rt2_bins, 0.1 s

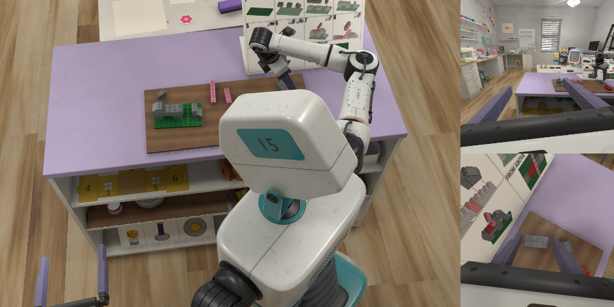R 419 -535 861, -16 -37 -91, -92 39 0, 73. L 395 355 1065, 74 -67 -10, -65 -74 16, 128. Base. Camera -164 439 2182, 35 -40 -85, -77 -64 -1

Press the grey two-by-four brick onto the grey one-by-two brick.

0 128 128 123 128 128 128 109 128 128 128 128 128 128 0 128 128 128
